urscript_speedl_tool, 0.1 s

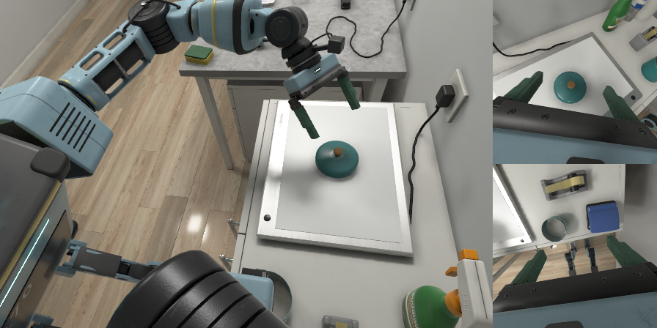R -44 375 5, 0 100 0, -17 0 -99, 110. L 124 485 428, 42 71 -56, -80 0 -60, 110. Camera 638, -11 82 56, 99 13 0

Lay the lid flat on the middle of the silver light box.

speedl(in_tool([0.000, 0.000, 0.000, 0.00, 0.00, 0.00]), a=5) # right
rq_move(0) # right
speedl(in_tool([-0.001, -0.003, -0.006, 0.00, 0.00, 0.00]), a=5) # left
rq_move(0) # left
